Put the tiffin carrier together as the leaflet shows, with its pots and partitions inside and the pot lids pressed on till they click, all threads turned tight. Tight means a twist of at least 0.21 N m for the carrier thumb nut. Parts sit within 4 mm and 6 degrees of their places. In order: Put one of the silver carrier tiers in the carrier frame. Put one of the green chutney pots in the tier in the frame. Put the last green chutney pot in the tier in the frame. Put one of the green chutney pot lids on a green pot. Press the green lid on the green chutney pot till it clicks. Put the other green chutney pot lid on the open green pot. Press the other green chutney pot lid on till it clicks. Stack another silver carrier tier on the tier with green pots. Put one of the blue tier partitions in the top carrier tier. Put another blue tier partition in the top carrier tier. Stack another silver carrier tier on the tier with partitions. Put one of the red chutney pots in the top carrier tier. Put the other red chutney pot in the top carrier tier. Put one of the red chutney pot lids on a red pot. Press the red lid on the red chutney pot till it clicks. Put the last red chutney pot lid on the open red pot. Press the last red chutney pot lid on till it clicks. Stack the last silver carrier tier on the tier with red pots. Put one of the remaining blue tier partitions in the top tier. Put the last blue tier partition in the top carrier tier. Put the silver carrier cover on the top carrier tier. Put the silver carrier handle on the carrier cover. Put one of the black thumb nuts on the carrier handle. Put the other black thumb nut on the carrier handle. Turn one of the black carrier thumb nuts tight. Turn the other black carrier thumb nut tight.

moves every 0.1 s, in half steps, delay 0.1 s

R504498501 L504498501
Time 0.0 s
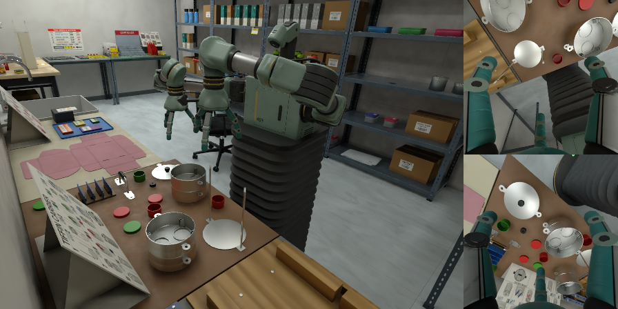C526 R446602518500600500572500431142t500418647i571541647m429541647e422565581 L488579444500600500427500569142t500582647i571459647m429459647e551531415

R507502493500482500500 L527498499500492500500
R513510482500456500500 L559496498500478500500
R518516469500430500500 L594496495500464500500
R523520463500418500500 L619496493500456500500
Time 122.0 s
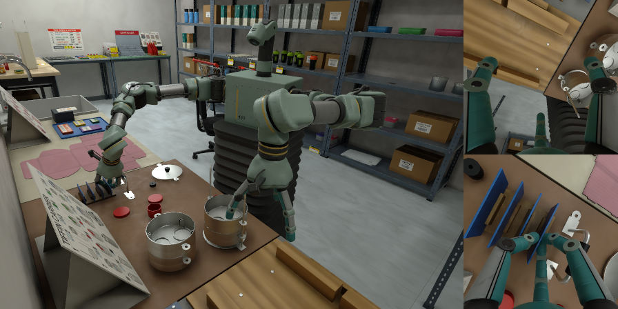C526 R381650484467589532577506564005t500488647i507506647m492506646e402570531 L523596375500600500400500495142t500581647i570459647m429459647e583544413

R502476502t500494499i506503500m494503500
R502458502498500498500t500496499i506502500
R500448502492500490500t500498500m496501501
R499450504485500483500
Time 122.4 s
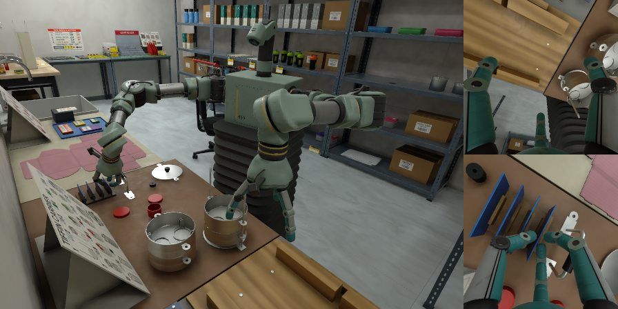C526 R381645483468589531577505564016t500483646i513508646m487508646e402567532 L523597375500600500400500495142t500581647i570459647m429459647e583544413

R497456506478500476500
R497464506475500471500m499500500
R495470505473500469500
R495476505473502471500
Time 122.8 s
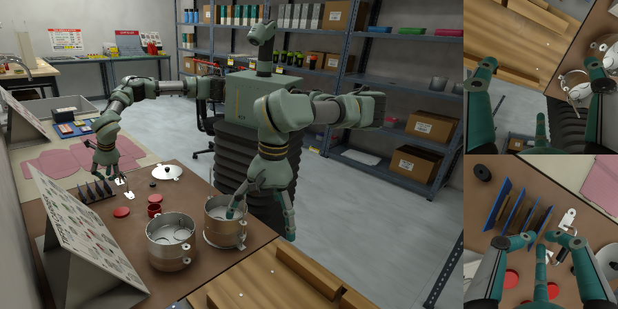C526 R381639484482596519577502563017t500483646i514508647m486508647e399565541 L523596375500600500400500495142t500581647i570459647m429459647e583544413

R497484506480502478500
hold
hold
hold
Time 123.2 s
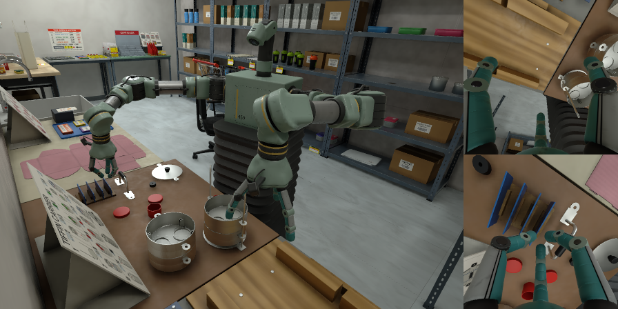C526 R381638484491599511578500563017t500483647i514508647m486508647e397566547 L522596375500600500400500495142t500581647i570459647m429459647e583544413

hold
hold
R502516502
R502536502
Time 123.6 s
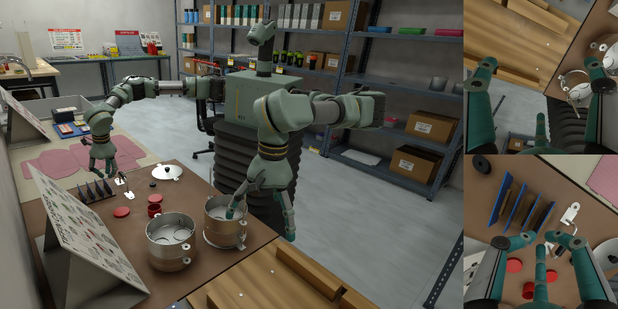C526 R381638484491599510578500563017t500483647i514508647m486508647e397566547 L522596375500600500400500495142t500581647i570459647m429459647e583544413

R502552502
R502554502
R500548502
R502538502
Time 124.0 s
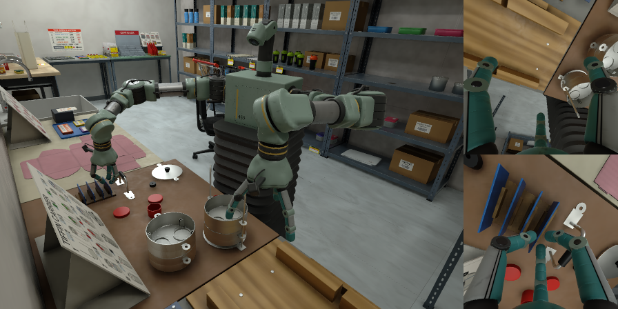C526 R381647484492599511578500563017t500483646i514508647m486508647e398571546 L522596375500600500400500495142t500581647i570459647m429459647e583544413

R502522502
hold
hold
hold
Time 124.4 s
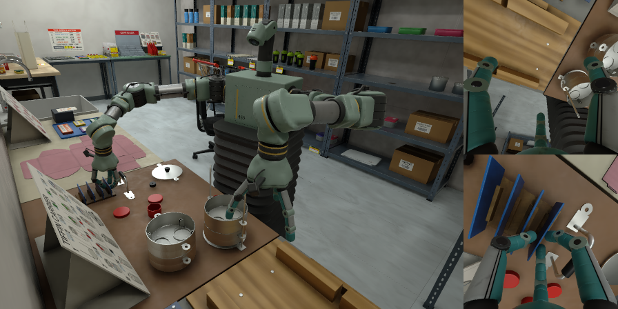C526 R381650484491599511578500563017t500483646i514508647m486508647e398573545 L522596375500600500400500495142t500581647i570459647m429459647e583544413

Rt500504500i496498500m504498500
Rt500505500
Rt500505500i496498500m504498500
Rt500505500i495497500m505497500
Rt500505500
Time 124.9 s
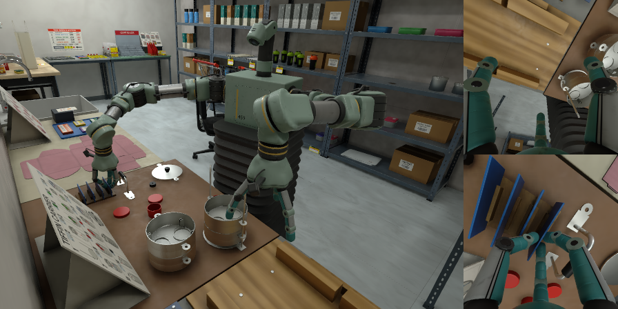C526 R381650484491599511578500563007t500489647i510506647m490506647e398573545 L522596375500600500400500495142t500581647i570459647m429459647e583544413

Rt500500499i495497500m505497500
Rt500499499i500500499m506496499
Rt500505498i495496497m505496497
Rt500512495i488493492m511493492
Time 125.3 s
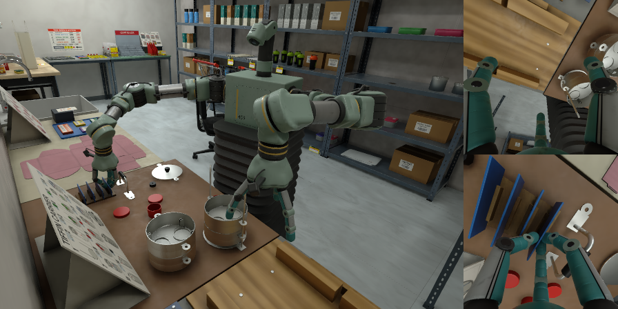C526 R381650484491599511578500563003t500488647i508505647m494504647e398573545 L522596375500600500400500495142t500581647i570459647m429459647e583544413

Rt500517492i482489488m517490487
R502492500t500517491i482489487m518489486
R502472500m517489487
R502444500500496500500
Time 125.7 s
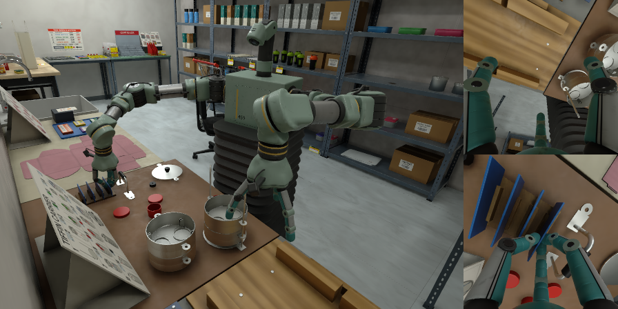C526 R381649484491599511578500563000t500491646i506504646m495504646e398573545 L522596375500600500400500495142t500581647i570459647m429459647e583544413

R504408501500486500500
R510380500500474498500
R528366491498466498500
R550366483499460496500
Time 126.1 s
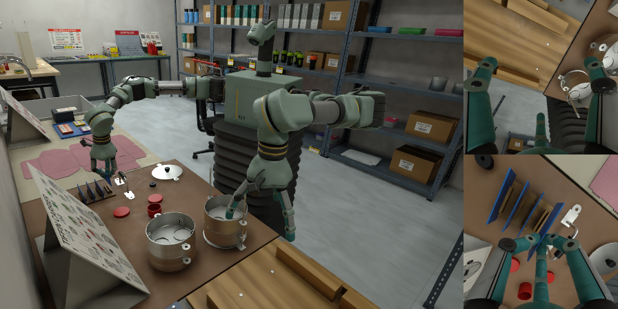C526 R382633483491599509571500571000t500491646i506504646m495504646e397563547 L522596375500600500400500495142t500581647i570459647m429459647e583544413

R579382469499460496500
R599402459501458496500
R617426450500458498500
R628444446500458498500
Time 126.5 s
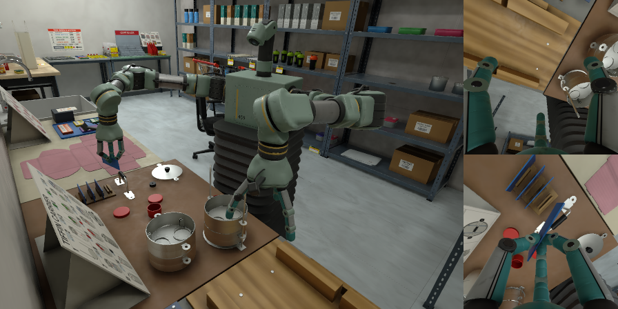C526 R396616477491599507552499585000t500491646i506504646m495504646e399553544 L523596375500600500400500495142t500581647i570459647m429459647e583544413

R632456442498460498500
R634460443498460498500
R634460443498460498500e533482417
R634460445498458498500e537482415
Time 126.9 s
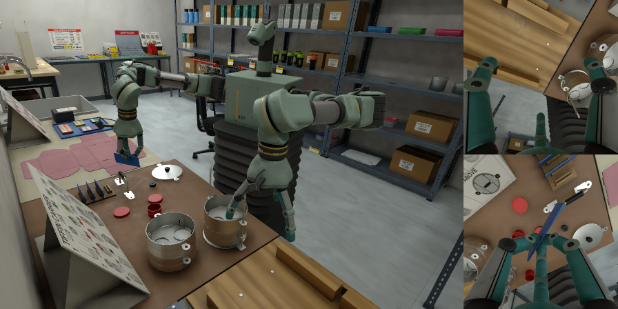C526 R417609467490599504531499595000t500491646i506504646m495504646e403549533 L523597375500600500400500495142t500581647i570459647m429459647e583544413

R634460443498458500500
R634460445498458500500
R634460443498460500500
R634460445498460500500
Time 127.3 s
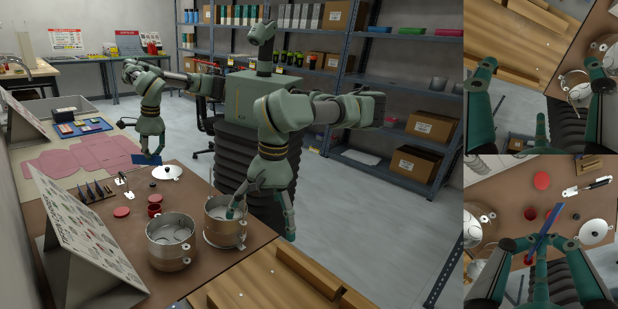C526 R439603457490599501508500600000t500491646i506504646m495504646e411544519 L523597375500600500400500495142t500581647i570459647m429459647e583544413

R634460445500460500500
R634462445500458500500
R634460445500458500500
R632460444498458500500
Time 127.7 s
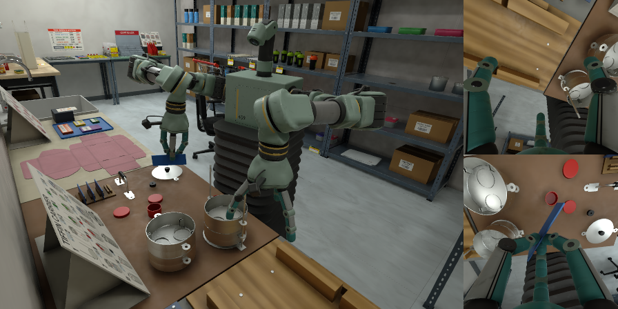C526 R460597448489599498485500599000t500491646i506504646m495504646e424539504 L523597375500600500400500495142t500581647i570459647m429459647e583544413

R632460444498458502500i482489487m516489488
R632460444498458502500
R632460444498460502500e614478431
R632464444498460502500e619484436
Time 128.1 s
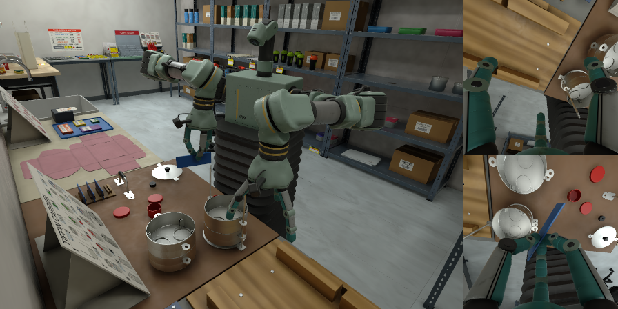C526 R482591438489599495462500593000t500491646i506505646m495504646e441534492 L523597375500600500400500495142t500581647i570459647m429459647e583544413

R632476444498460502500e623494439
R627496448498460502500
R603540459498464502500
R570584474498472502500
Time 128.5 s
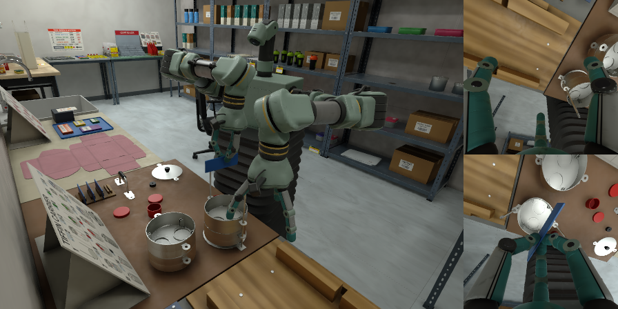C526 R503589428489599493443500582000t500491646i506505646m495504646e460533483 L523596375500600500400500495142t500581647i570459647m429459647e582544413

R532622490498482502500
R511638498
R502636502
R499622504
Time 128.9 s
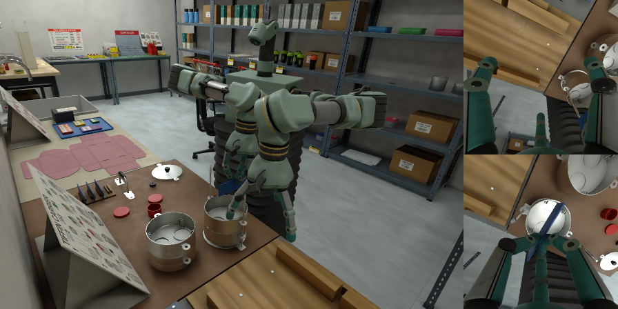C526 R507610426489599491437500577000t500491646i506505646m495504646e461546478 L523597375500600500400500495142t500581647i570459647m429459647e582544413

R501582504
R501542504500500500500
hold
R499500504
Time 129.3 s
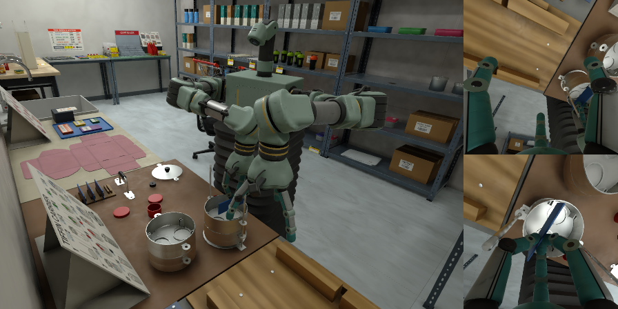C526 R507621426489599491436500577000t500491646i506505646m495504646e461553477 L523597375500600500400500495142t500581647i570459647m429459647e583544413

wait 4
R497496504
hold
hold
hold
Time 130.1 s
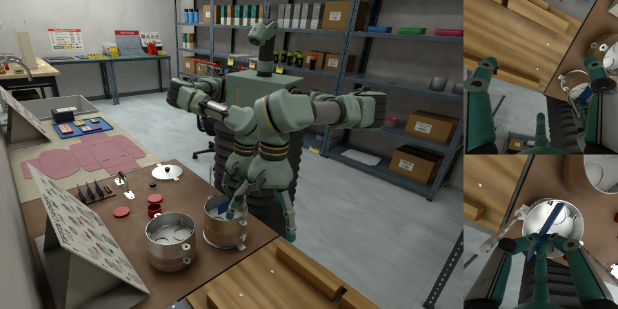C526 R507621426489599491437500577000t500491646i506505646m495504646e460553477 L523597375500600500400500495142t500581647i570459647m429459647e582544413

hold
R501500506496498497500e492514501
R501502506492496497500e483520503
R503508509491494494500
R501516506491494496500
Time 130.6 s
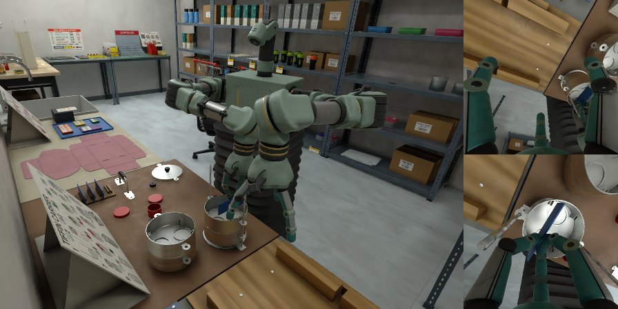C526 R507622427491599488435503576000t500491646i506505646m495504646e458555478 L523597375500600500400500495142t500581647i570459647m429459647e582544413

R501528506
R499540504
R501542504
R502536502
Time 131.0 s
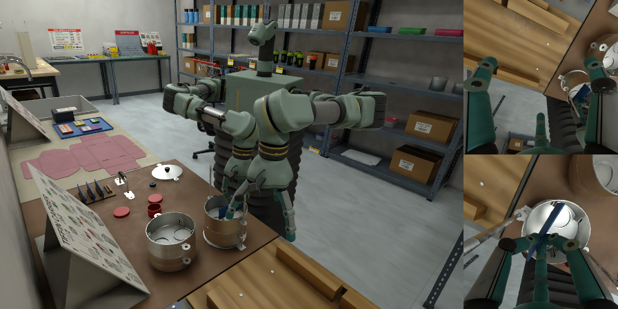C526 R507628427492599486434506575000t500491646i506505646m495504646e457560478 L523597375500600500400500495142t500581647i570459647m429459647e582544413

R501522504
R499510504
hold
hold
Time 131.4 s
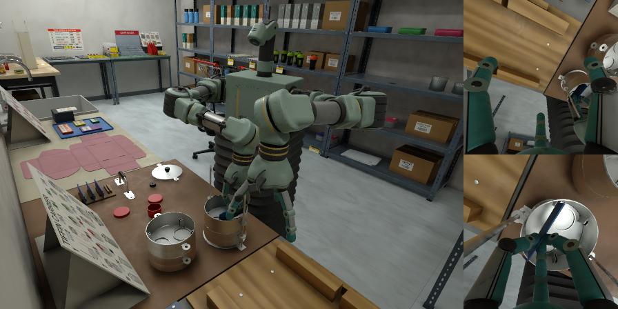C526 R507631427492599486434505575000t500491646i506505646m495504646e457562478 L523597375500600500400500495142t500581647i570459647m429459647e582544413

hold
R500508502
R500520502
R499532504
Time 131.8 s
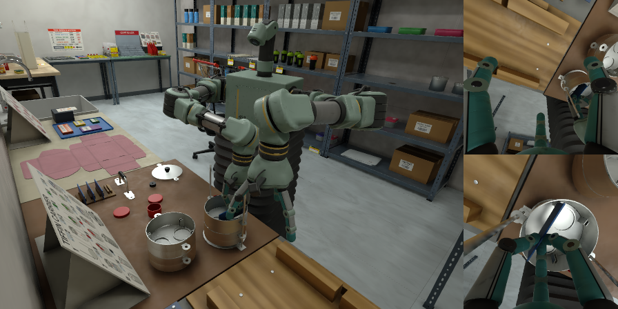C526 R507632427492599486434506575000t500491646i506505646m495504646e457563478 L523597375500600500400500495142t500581647i570459647m429459647e582544413

R499532504
R499524504
hold
hold
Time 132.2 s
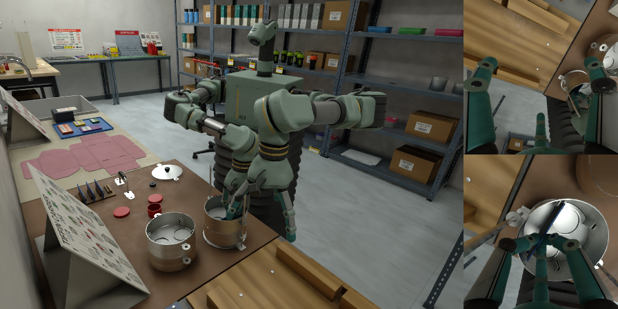C526 R507637427492599486434506575000t500491646i506505646m495504646e457566477 L523597375500600500400500495142t500581647i570459647m429459647e582544413

hold
R499498504t500508496i491494494m509494494
Rt500501500i499500500m501500500
Rt500498500i501501500m499501500
R499494504t500497500i502501500m498501500
R499470504t500496499i503501499m497501499
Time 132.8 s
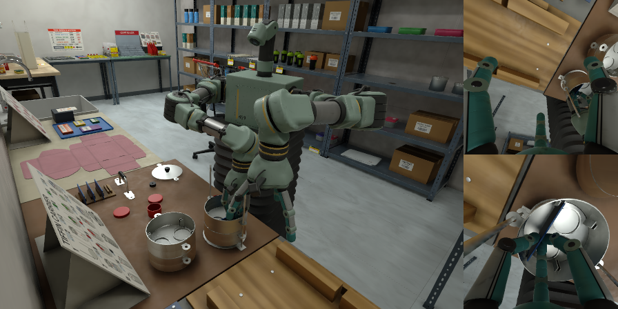C526 R507637427492599486434506575004t500488647i507506646m493506647e457566477 L523597375500600500400500495142t500581647i570459647m429459647e582544413

R499436504t500494500i506502500m494503500
R500396502m494502500
R499370504t500498500i505502501
R499354504
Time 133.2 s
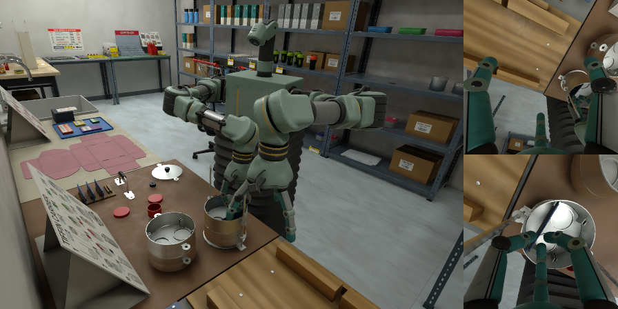C526 R507624427492599485434506575015t500483647i513508646m487508646e457557478 L523597375500600500400500495142t500581647i570459647m429459647e582544413

R495350507
R477356512m499500500
R453370522500502498500e467424535
R419412534500512498500e433456543
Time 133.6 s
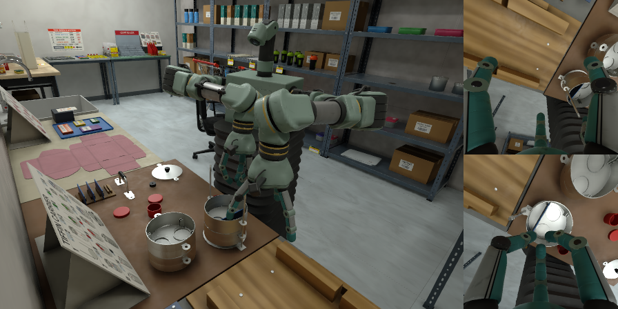C526 R505601428492599485434506575017t500483646i514509647m486508646e455541482 L523597375500600500400500495142t500581647i570459647m429459647e582544413

R390456547503522496500e410482549
R371502552503534496500e395510552
R365528553505542495500
R367542553505548495500
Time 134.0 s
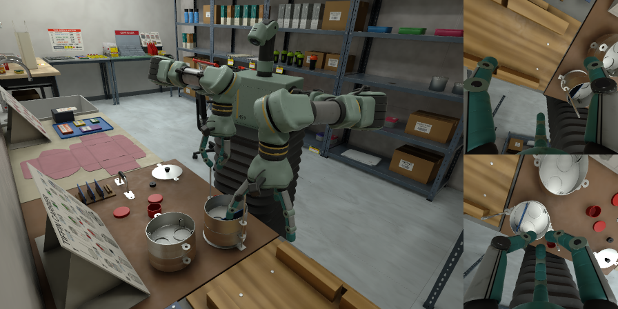C526 R486597435492599488447506584017t500483646i514509647m486508646e439539491 L523596375500600500400500495142t500581647i570459647m429459647e582544413

R368546554505550495500
R370546554505550497500
R368546556505548497500
R368546556504548499500
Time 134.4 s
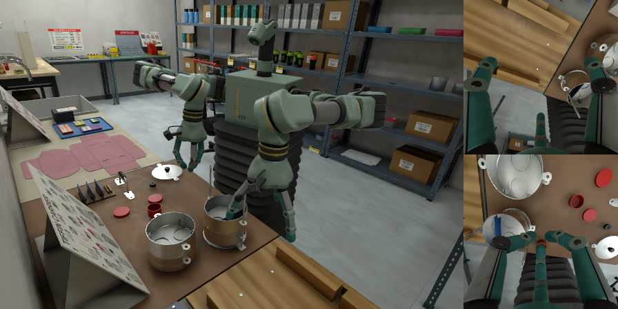C526 R464605443492599492472505596017t500483646i514509647m486508646e423545502 L523597375500600500400500495142t500581647i570459647m429459647e583544413

R367546553504548499500
R368546554504550499500
R368546554504550499500
R368546554504550499500
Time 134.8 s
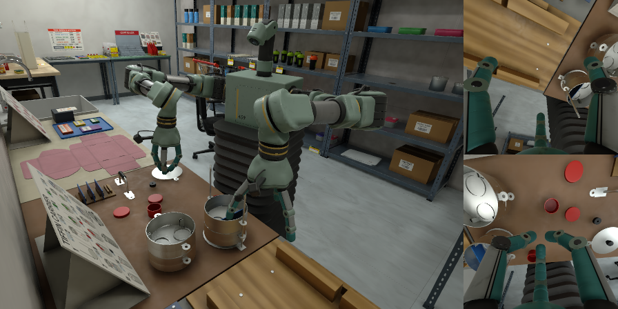C526 R443613452492600497500503600017t500483646i514509647m486508646e412551515 L523597375500600500400500495142t500581647i570459647m429459647e583544413

R368546554504548501500
R368546554504548501500e460540566
R368546554504548503500e464542567
R368546554504550503500e471540558
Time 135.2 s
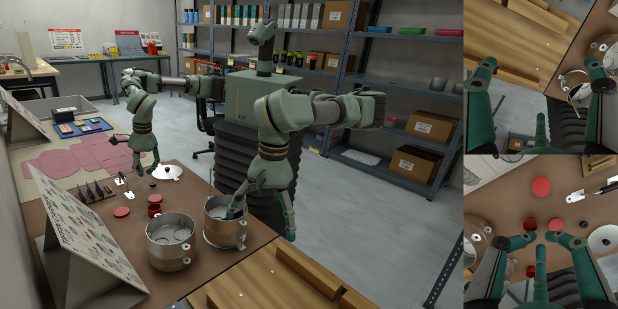C526 R421621460492600501527501596017t500483646i514509647m486508646e404557527 L523597375500600500400500495142t500581647i570459647m429459647e583544413

R369546552504550503500
R369546552504550503500
R369544552503548505500
R368544554503548505500
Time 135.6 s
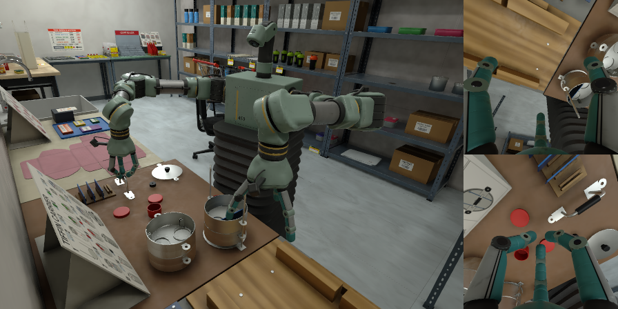C526 R400628469492600506553499585017t500483646i514509647m486508646e400562536 L523596375500600500400500495142t500581647i570459647m429459647e582544413

R370546554503548507500
R379544552503546505500
R393538544501540506500
R428526530501528504500
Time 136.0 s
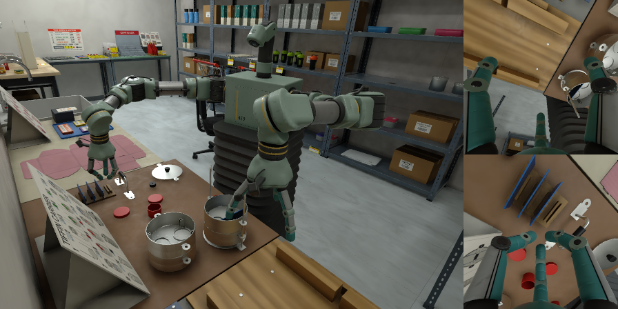C526 R379636477492599510573499569017t500483646i514509647m486508646e399567540 L522596375500600500400500495142t500581647i570459647m429459647e582544413

R462512518
hold
hold
hold
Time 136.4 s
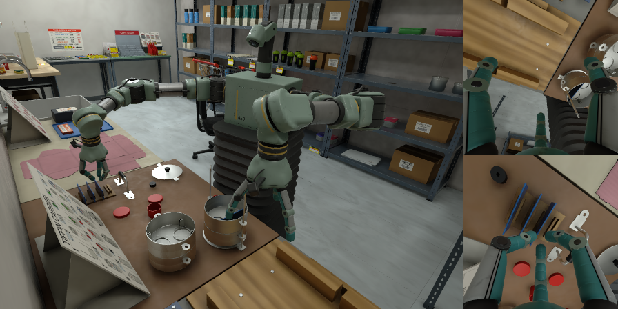C526 R374638479491599511577500564017t500483646i514509647m486508646e399568540 L522596375500600500400500495142t500581647i570459647m429459647e583544413

hold
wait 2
R504496501
hold
hold
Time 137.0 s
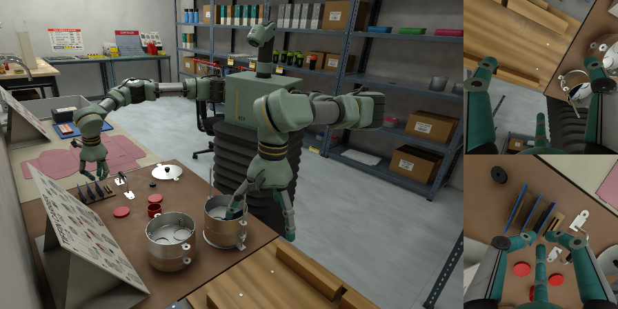C526 R374638479491599511577500564017t500483646i514509647m486508646e399568540 L522596375500600500400500495142t500581647i570459647m429459647e582544413

R504496501
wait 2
R502516502
R504536503500502500500
R503552505
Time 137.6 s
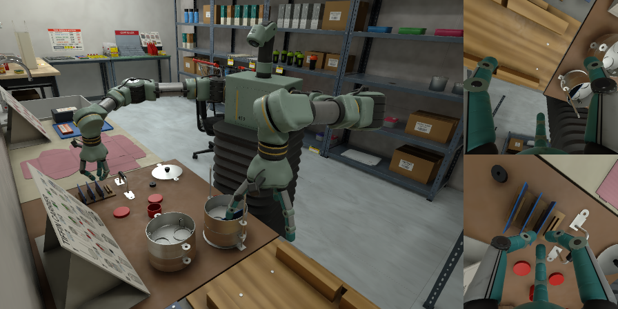C526 R375639478491599511577500564017t500483646i514509647m486508646e399569540 L523596375500600500400500495142t500581647i570459647m429459647e582544413

R504554503
R502548502
R502538502
R502522502
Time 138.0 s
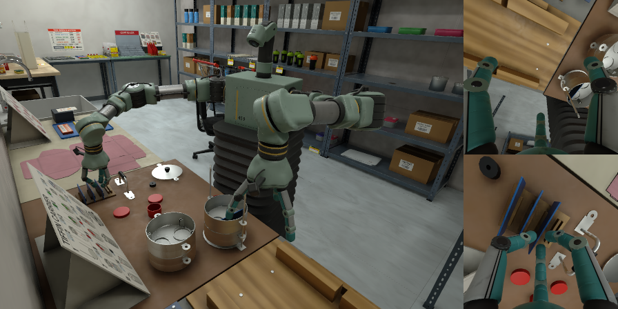C526 R375648479491599511578500563017t500483646i514509647m486508646e399574539 L522596375500600500400500495142t500581647i570459647m429459647e582544413

hold
hold
hold
Rt500504500i496497500m503498500
Rt500505500m504498500
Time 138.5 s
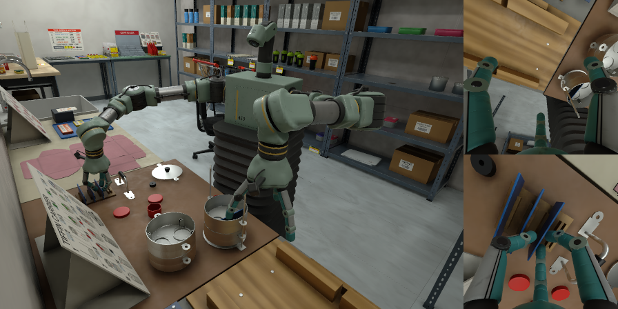C526 R375650479491599511578500563017t500484646i514509647m486508646e400575539 L522596375500600500400500495142t500581647i570459647m429459647e583544413

Rt500505500i495497500
Rt500505500i495497500m504498500
Rt500505500i495497500m504498500
Rt500499500i499499499m504497500
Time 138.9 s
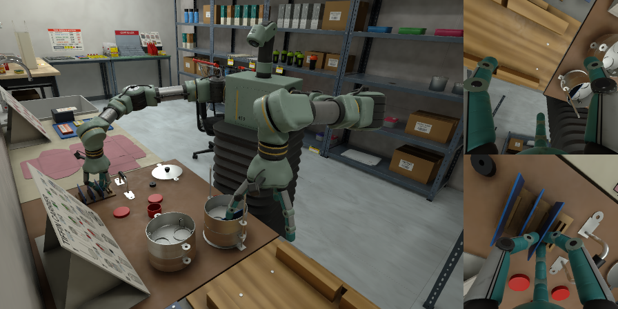C526 R375650479491599511578500563006t500489647i509506647m490506647e399575539 L522596375500600500400500495142t500581647i570459647m429459647e582544413

Rm505497500
Rt500499499m505496499
Rt500506498i495496498m504497497
Rt500512495i487493493m510494492
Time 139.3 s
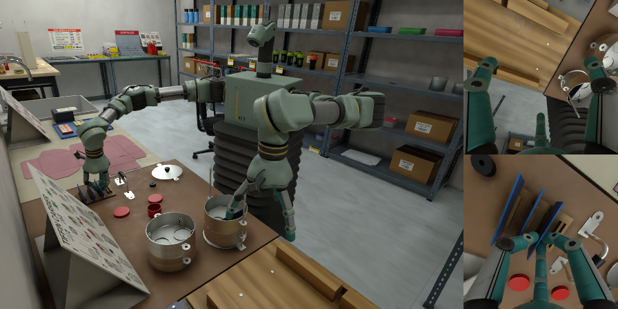C526 R375650479491599511578500563004t500487647i509505646m494504647e399575539 L522596375500600500400500495142t500581647i570459647m429459647e582544413

Rt500517492i481489488m516490487
Rt500516491i482489487m518489486
R502492502i482489487m517489487
R502474502m517489488
